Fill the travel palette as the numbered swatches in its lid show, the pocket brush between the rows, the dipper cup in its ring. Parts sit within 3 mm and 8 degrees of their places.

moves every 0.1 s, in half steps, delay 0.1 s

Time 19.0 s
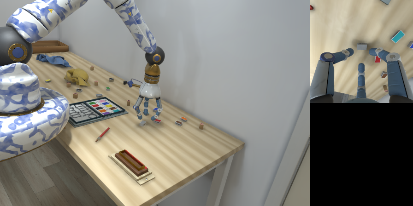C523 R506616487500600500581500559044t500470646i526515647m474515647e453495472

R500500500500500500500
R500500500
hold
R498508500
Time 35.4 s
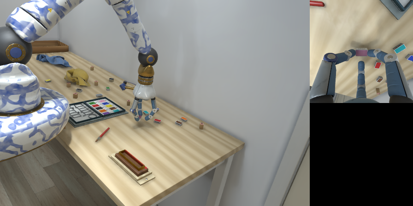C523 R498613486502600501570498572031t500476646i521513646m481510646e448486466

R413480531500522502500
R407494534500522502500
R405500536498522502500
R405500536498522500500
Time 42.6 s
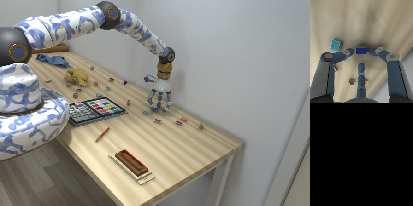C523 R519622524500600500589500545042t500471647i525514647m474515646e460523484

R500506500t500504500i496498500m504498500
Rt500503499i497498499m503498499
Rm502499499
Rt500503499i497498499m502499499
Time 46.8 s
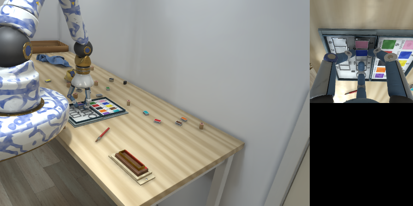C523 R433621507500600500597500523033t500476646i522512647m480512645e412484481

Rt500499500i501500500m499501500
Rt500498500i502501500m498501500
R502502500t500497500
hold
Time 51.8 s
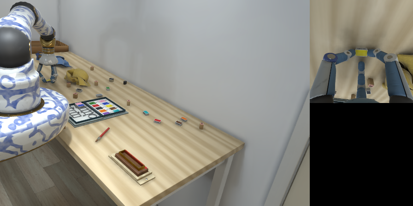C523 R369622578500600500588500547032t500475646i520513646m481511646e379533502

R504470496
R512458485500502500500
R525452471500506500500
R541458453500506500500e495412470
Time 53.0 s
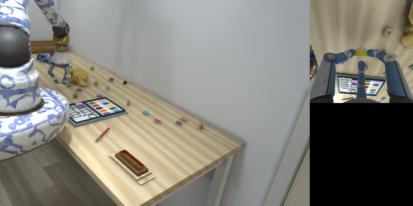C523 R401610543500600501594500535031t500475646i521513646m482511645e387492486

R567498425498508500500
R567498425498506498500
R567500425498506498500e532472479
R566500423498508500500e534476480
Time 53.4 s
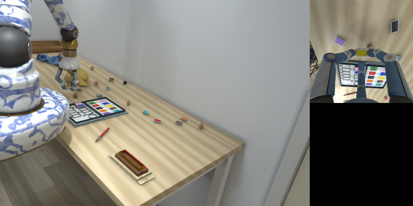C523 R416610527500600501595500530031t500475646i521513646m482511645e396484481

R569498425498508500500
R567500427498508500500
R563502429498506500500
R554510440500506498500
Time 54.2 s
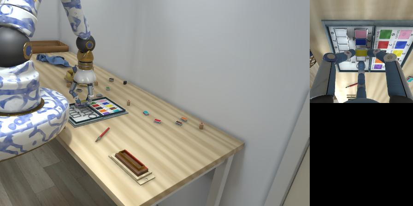C523 R437616503500600500598500522031t500475646i521513646m482511645e413480477

hold
hold
R500508500500494500500
R500516500500492500500
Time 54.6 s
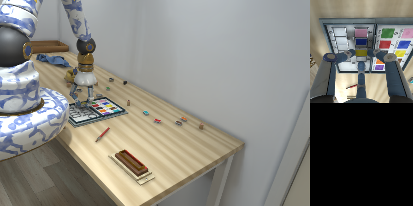C523 R437617503500600500597500523031t500475646i521513646m482511645e413481478

R500516500500494500500
R500514500
R500512500
R500508500
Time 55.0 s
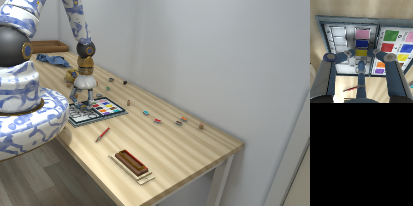C523 R437621503500600500597500526031t500475646i521513646m482511645e415483480

hold
R500500500
hold
hold
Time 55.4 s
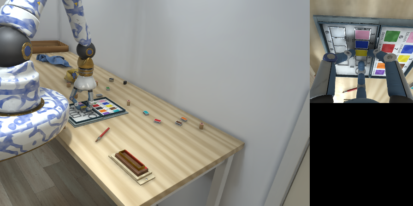C523 R437621503500600500597500526031t500475646i521513646m482511645e416484480

Rt500501500i499498500
Rt500501500i499500500
Rt500499500i501501500m499501500
R500500498t500498500i502501500m498501500
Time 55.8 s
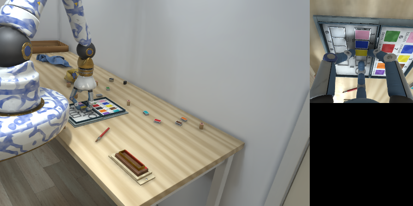C523 R437621503500600500597500526032t500475647i521513647m481511645e416484480

Rt500497500
Rt500498500m498501500
Rt500500499
Rt500501500i502501500
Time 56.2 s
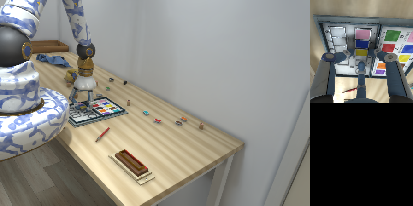C523 R437621503500600500597500526036t500472646i522514647m479512645e416484480

hold
hold
hold
R502484500500502500500
R506466499500506500500t500498500i503501500m498501500
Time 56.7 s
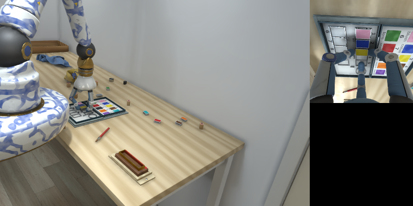C523 R437621503500600500597500526036t500473647i523514646m479512646e415483479

R522458498500514500500t500497500i503502500m496502501
R544460497500522500500i502501500
R570470495500528500500m497502501
R588482493500534500500m498501500
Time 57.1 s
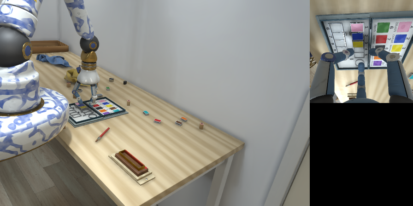C523 R444612502500600501599500513043t500470647i526515647m476514646e416479475

R598492492500536500500m498501500
R600498492500536500500
R601500489500536500500
R602500491500538498500
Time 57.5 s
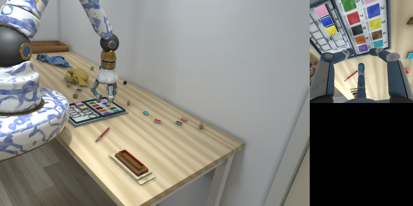C523 R466610501499600501599501486044t500470647i526515647m474515646e426483477

R600500492500538498500
R600500492500536498500
R602500491500536500500e544542518
R600502492500536500500e546546515
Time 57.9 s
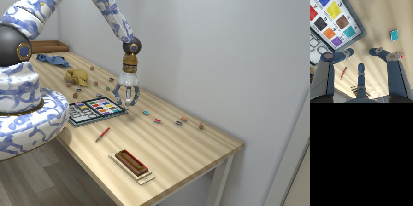C523 R488610499500600500591500459044t500470647i526515647m474515646e436492481

R600502492500536498500
R602500491500538498500
R600500492500536498500
R600500492502536498500
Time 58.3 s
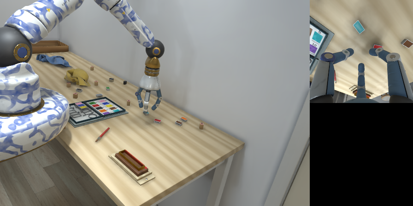C523 R511610497499600500576500435044t500470647i526515647m474515646e448503482

R598502492502536498500
R595504490500536498500
R584510493500530498500
R566518495502526498500
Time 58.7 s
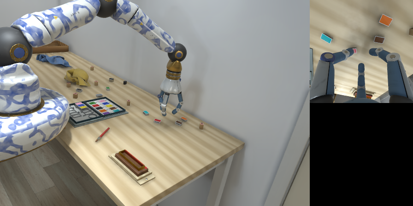C523 R532611496500600499555500417044t500470647i526515647m474515646e462517479

R542524496502518498500
R522526498502510498500
R508516499502506498500
R502504500
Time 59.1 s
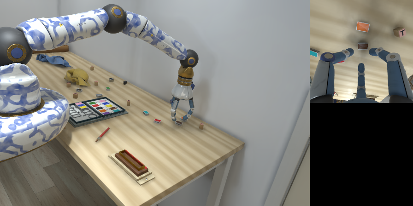C523 R540616495500600500545500411044t500470647i526515647m474515646e467524477

hold
hold
R502510500
R504520500498498500500
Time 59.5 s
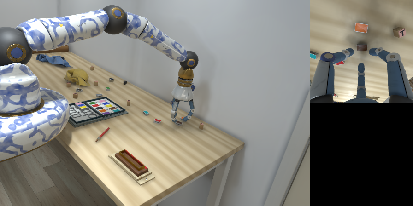C523 R540616495501600501544500410044t500470647i526515647m474515646e467525477

R504524500
R502524500t500503500i498498500m502499500
R500518500t500505500i496497500m504498500
R498510502
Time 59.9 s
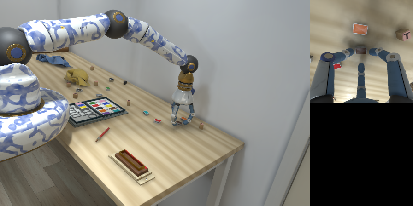C523 R541622495500600499545499411042t500471647i525515647m474515646e468528477

Rt500504500i496498500m504498500
R500500500i497498499m502499499
Rt500502499m502499499
Rt500503499i497497499m502499499
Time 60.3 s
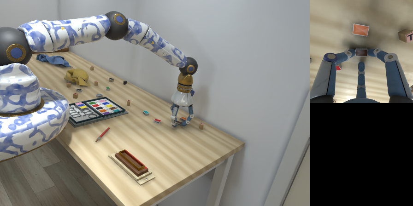C523 R541622495500600500545499411034t500475647i522513647m478512646e468529477

R500498500
R498484500500498500500
R496468500500496500500
R480458500500488500500
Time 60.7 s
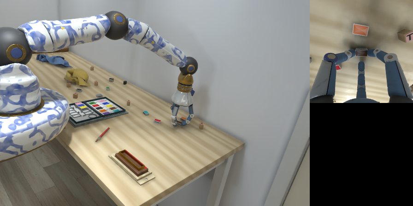C523 R540620495500600500546500411033t500476646i521513647m480512645e467526477

R460456502500478502500
R436460503500472502500
R418470504500468500500e436426523
R406484504498464500500
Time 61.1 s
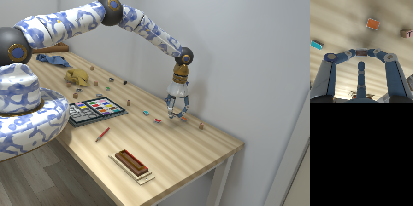C523 R530612496500600500561500421032t500476646i521513647m480512645e457511481

R400494504498464500500
R400498504498464502500
R398498505498464502500
R400498506500464502500
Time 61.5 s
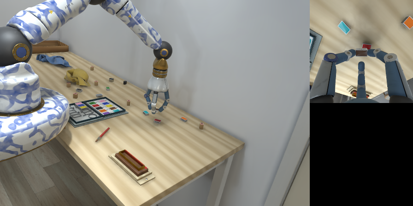C523 R508610496501600500580499440032t500476646i521513647m480512645e443498482

R400498504500464502500
R400500504498464502500
R400500506498464500500
R400498504500464500500
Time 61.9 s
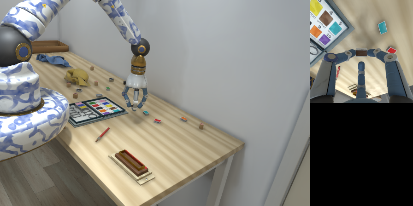C523 R486610497501600500593499464032t500476646i521513647m480512645e432488479

R402498504500464502500
R402500504498464502500
R400500506498466502500
R402500504500466502500
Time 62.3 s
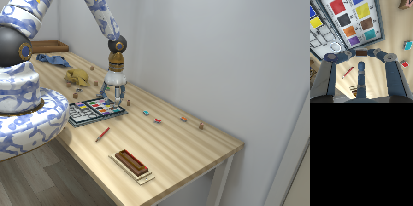C523 R464610498501600500600499491032t500476646i521513647m480512645e421481475

R408502504500466502500
R422510504500470502500
R438520502498476502500
R460524502500484500500
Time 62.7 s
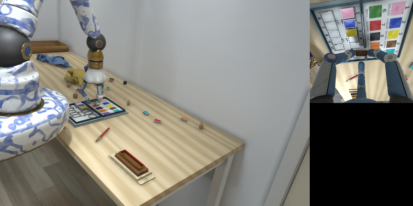C523 R445612499501600500599499515032t500476646i521513647m480512645e415479474

R480524502500490500500
R494516499
hold
R500500500
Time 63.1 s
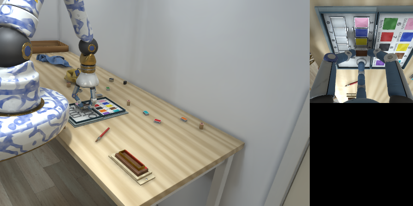C523 R441616499501600500598499522032t500476646i521513647m480512645e416480476

hold
R500500500
R500506500500498500500
R498512500500496500500
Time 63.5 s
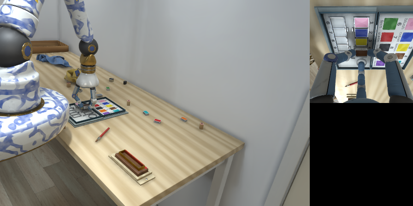C523 R441617499500600500597500522032t500476646i521513647m480512645e416481477

R500516502
R500516500
R500510500
R500506500
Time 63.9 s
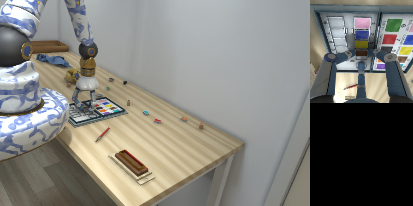C523 R441620499500600500597500523032t500476646i521513647m480512645e418483479

hold
hold
hold
R502500498t500501499i499498499
Rt500499500i499500500
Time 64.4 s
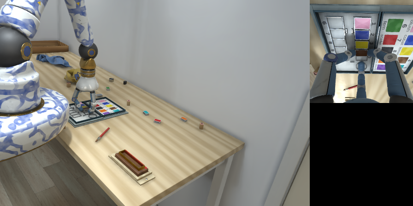C523 R441621499501600500597500523032t500476646i521513647m480512645e418483479

Ri501501500m499501500
Rt500498500i502501500m498501500
Rt500498500
Ri502501500
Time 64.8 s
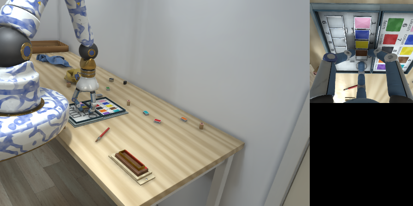C523 R441621499501600500597500523035t500474646i522514647m479512645e418483479

hold
R500498500i502501500
R502484500500498500500
R504470502500494500500t500497500i503501500m498501500
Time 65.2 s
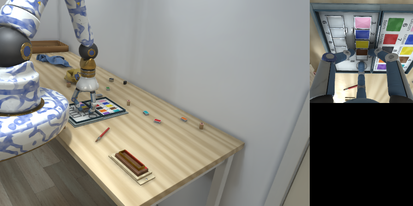C523 R441620499500600500597500524038t500473647i524515647m478513645e418482478

R521462504500482500500m497502501
R543460510500470502500m497502501e506484481
R568470517500460502500m497502501
R585484521500452500500
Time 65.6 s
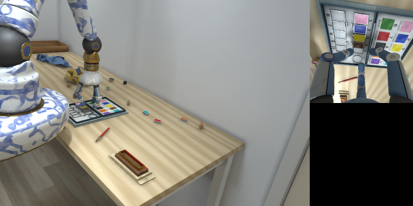C523 R447612501500600500592500540043t500470647i526515647m475514646e419479474

R597494522500448500500
R599498524500446500500
R599500524502446500500
R599500524502446500500
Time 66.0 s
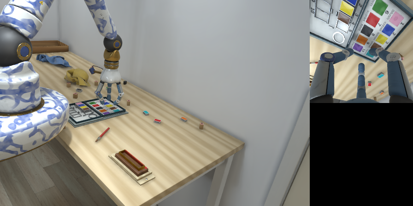C523 R468610506500600500569500573045t500470647i527515647m474515646e433484475

R599500524502446500500
R597500524502446500500
R597500522502448500500
R593504523502450500500
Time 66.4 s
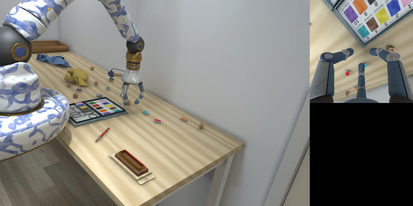C523 R490610511500600500534500594045t500470647i527515647m474515646e448493474

R578510520500456500500
R562518516500466500500
R539524510502476500500
R521526504502484498500
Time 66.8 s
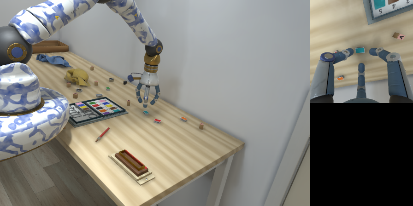C523 R506613515499600499504501600045t500470647i527515647m474515646e458503474

R506516501502492498500
hold
hold
hold
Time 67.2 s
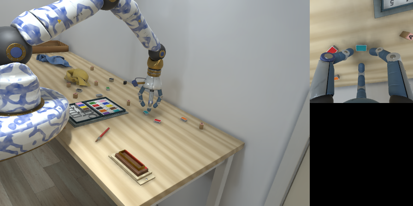C523 R508616516499600500498500600045t500470647i527515647m474515646e459505475

hold
R500508500
R500520500
R500526500
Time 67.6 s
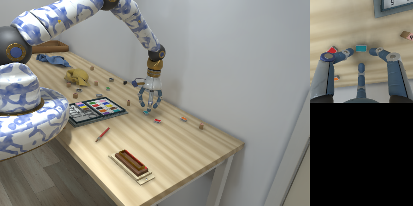C523 R508618516499600500499500600045t500470647i527515647m474515646e459506475

R500524500t500503500i497498500m502499500
R500518498t500505500i496497500m504497500
R500510498i496497500
R500504500t500504500i496498500m504497500
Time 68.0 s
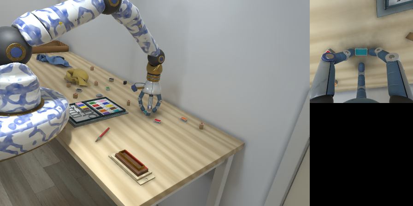C523 R508622516500600500499500600037t500474647i523513647m477513647e460508476

Rt500502499i497498499m503499499
Rt500502499i497498499m502499499
Rt500503499i497498499m502499499
R500498500
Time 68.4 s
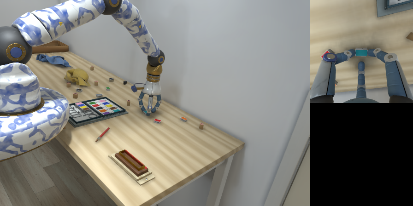C523 R508623516500600500499500600033t500475646i522513646m480512646e460508476

R498486498500502498500
R496470498500508498500t500502500i498497499
R483456496500520500500
R465454490500530500500e462452498
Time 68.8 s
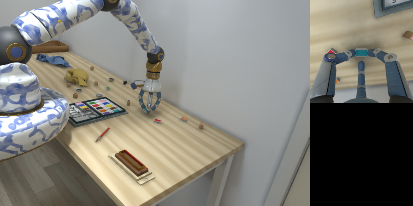C523 R506617515500600500506500600032t500476647i521513647m480511646e457503475

R440460480500540500500e446442500
R419468474498550500500
R409482471498554500500
R407494471498554502500
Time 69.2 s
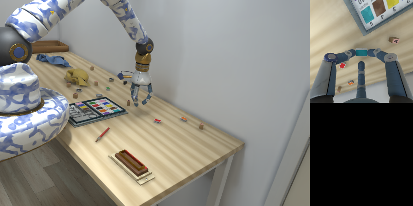C523 R490610510501600500541499591032t500476647i521513647m480511646e444491475

R404498470498554502500
R404498468498554500500
R402500470498554500500
R404500470498554500500
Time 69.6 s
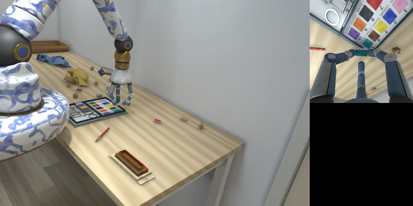C523 R469610503501600500574499567032t500476647i521513647m480511645e431482473

R406500469498554500500
R411502471500550500500
R425510476500544502500
R442520482498536502500
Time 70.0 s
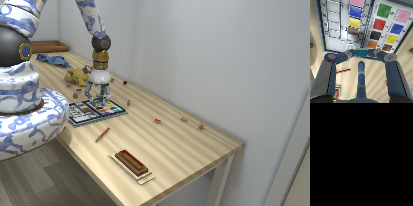C523 R450611497501600500594499535032t500476647i522513647m480511645e420478472

R463526490498524500500
R481526494500516500500
R494516497
hold
